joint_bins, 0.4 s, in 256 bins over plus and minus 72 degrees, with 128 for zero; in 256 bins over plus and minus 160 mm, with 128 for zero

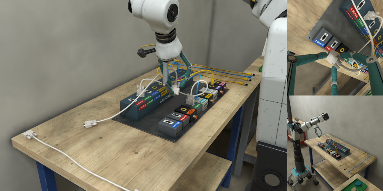R joints 119 26 -112 118 -78 97 -16, 371 -134 194, 5 -43 -90, 17 -88 44, 36, tips 0 -29 200, 20 10 201, -20 9 201. Torso joints 374. Base. Camera -21 609 532, 53 -74 -41, -82 -58 0

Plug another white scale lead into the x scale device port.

119 125 117 123 119 125 135 31 128 128 128 128 128 128 128 128 128 128 128 128 128
